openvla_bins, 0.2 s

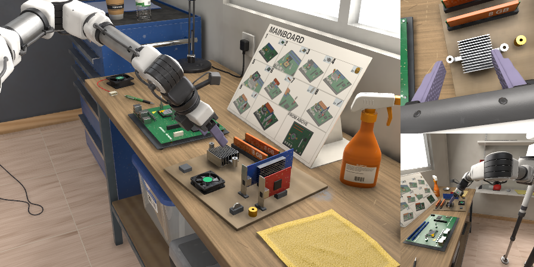R 31 4 1077, 48 59 65, 56 36 -75, 68. Base. Camera 1363, -1 -90 -44

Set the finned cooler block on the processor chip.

131 138 126 128 128 127 157 128 128 128
